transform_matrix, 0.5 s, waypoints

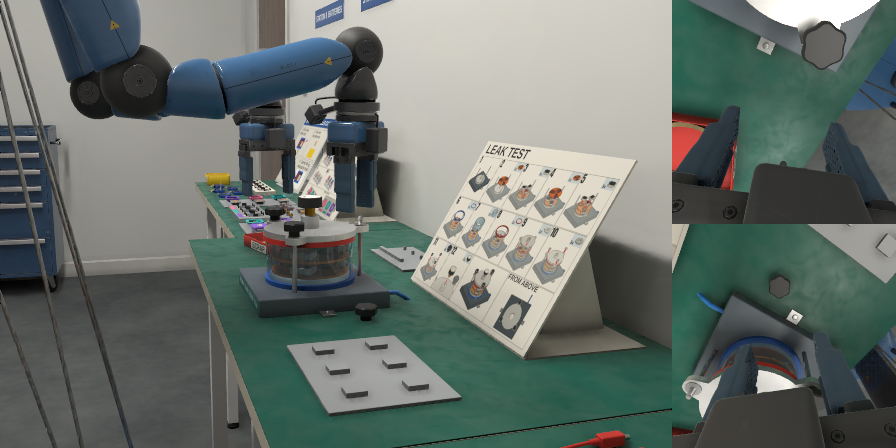R 522 -217 186, 0 0 -100, -77 -63 0, 51. L 456 81 173, 0 0 -100, -98 -20 0, 75. Base. Camera 146 -1206 342, 32 93 -18, 94 -33 1
right matrix: 0.633 -0.774 -0.001 0.522 -0.774 -0.633 0.004 -0.217 -0.004 -0.001 -1.000 0.186; gripper: 0.051
left matrix: 0.199 -0.980 0.002 0.456 -0.980 -0.199 -0.002 0.081 0.002 -0.001 -1.000 0.173; gripper: 0.075
base: 0.000 0.000 0.000

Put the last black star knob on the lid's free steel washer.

right matrix: 0.996 0.085 -0.001 0.537 0.085 -0.996 -0.002 -0.229 -0.001 0.002 -1.000 0.135
left matrix: 0.804 -0.595 0.002 0.458 -0.595 -0.804 -0.003 0.121 0.003 0.001 -1.000 0.164
base: 0.000 0.000 -0.001
